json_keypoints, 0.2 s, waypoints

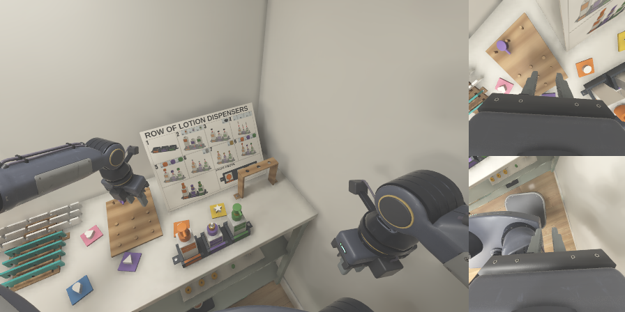R 169 -270 240, 0 0 -100, 0 -100 0, 20. L 498 219 118, 8 -4 -100, -41 -91 0, 37. Base. Camera 52 -14 697, 71 -13 -69, -17 -98 0
{"right": {"points": [169.2, -269.5, 360.3, 169.2, -249.7, 240.3, 169.0, -289.6, 240.3]}, "left": {"points": [488.3, 223.0, 237.1, 486.2, 192.6, 117.5, 509.4, 244.8, 117.5]}, "base": [0.0, 0.0, 0.000]}

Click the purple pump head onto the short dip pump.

{"right": {"points": [169.2, -270.1, 360.1, 169.2, -250.1, 240.1, 169.1, -289.9, 240.1]}, "left": {"points": [522.8, 257.5, 209.5, 540.7, 231.2, 90.3, 532.4, 287.7, 90.3]}, "base": [0.5, -0.4, 0.000]}
